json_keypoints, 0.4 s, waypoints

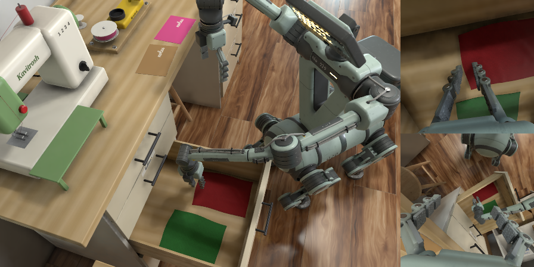R 495 -115 851, 0 0 -100, 0 100 0, 116. L 654 3 401, -12 -2 -99, -73 68 7, 26. Camera 843 605 1577, -21 -56 -80, -89 45 -8
{"right": {"points": [494.6, -114.9, 970.7, 494.6, -182.9, 850.8, 494.8, -46.9, 850.7]}, "left": {"points": [668.3, 4.7, 520.5, 637.3, 18.2, 403.1, 670.7, -13.1, 399.6]}}

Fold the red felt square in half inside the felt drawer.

{"right": {"points": [494.7, -114.9, 970.5, 494.6, -183.0, 850.5, 494.8, -47.0, 850.5]}, "left": {"points": [668.3, 4.5, 501.5, 637.9, 17.9, 383.9, 671.3, -13.4, 380.7]}}
